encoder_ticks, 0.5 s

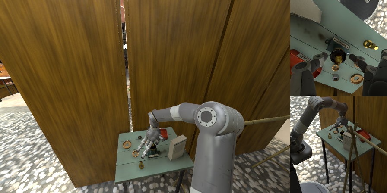R joints 42 30 51 110 -44 63 -115, 555 -1 96, -2 2 -100, -50 86 3, 68, tips 0 -46 176, 30 124 157, 0 44 178, -30 124 158. Torso joints 751. Base. Camera 31 143 775, 90 -14 -42, -15 -99 0
2521,2394,2624,3298,1543,2767,738,68,0,-46,176,30,124,157,0,44,178,-30,124,158,751,0,0,2048

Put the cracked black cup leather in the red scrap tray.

2523,2392,2626,3302,1542,2759,734,51,0,-36,176,30,124,157,0,34,178,-30,125,157,751,0,0,2048
